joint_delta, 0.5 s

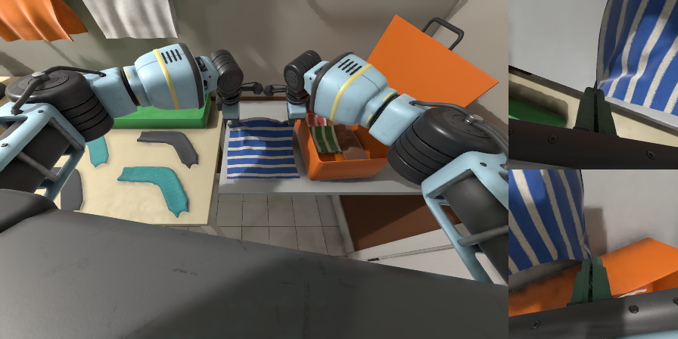R joints 109 3 -87 50 70 -78 -52, 680 -45 877, 26 -3 -97, 95 17 25, 2. L joints 111 25 -92 76 73 -77 -26, 645 157 879, 26 4 -96, -95 -18 -26, 2. Torso joints 408. Base. Head 9 57. Camera 182 11 1300, 53 9 -84, 16 -99 0

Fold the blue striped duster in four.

R469429466381446551489498 L468477475446460566493498 B500500500 E500500
